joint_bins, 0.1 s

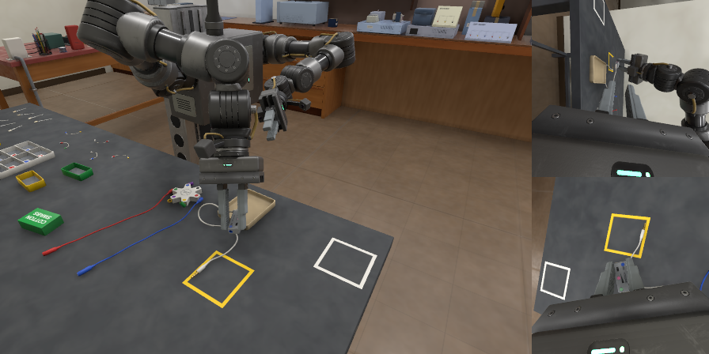R joints -47 136 36 92 -69 -3 13, 597 -542 64, 33 -41 -85, -88 -46 -12, 21. L joints 98 -5 -102 102 -6 -43 1, 488 -278 121, 46 -87 -18, -16 -29 94, 20. Torso joints 557. Camera 900 -853 440, -50 68 -54, 81 59 0

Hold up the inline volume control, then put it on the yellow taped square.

121 131 123 113 133 129 117 0 128 128 128 128 128 128 128 45 128
